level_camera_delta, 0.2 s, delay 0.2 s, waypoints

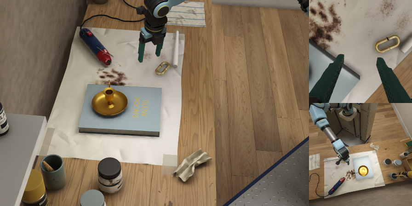R 10 1015 1245, -9 98 15, 86 0 51, 60. Camera 1136, 2 71 70, 100 -3 0

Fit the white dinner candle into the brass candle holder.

R550520570465534485500
